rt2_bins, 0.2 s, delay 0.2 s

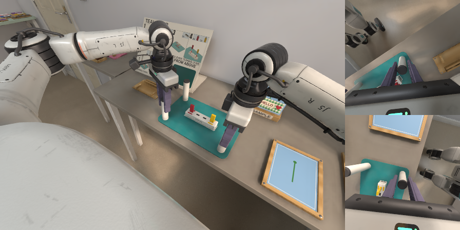R 449 60 77, 0 0 -100, -100 -8 0, 36. L 451 320 75, 0 0 -100, 40 91 0, 36. Base. Camera 134 47 466, 55 41 -73, 59 -81 0

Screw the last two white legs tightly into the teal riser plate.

0 128 128 128 128 128 214 183 128 128 128 128 128 212 183 128 128 128
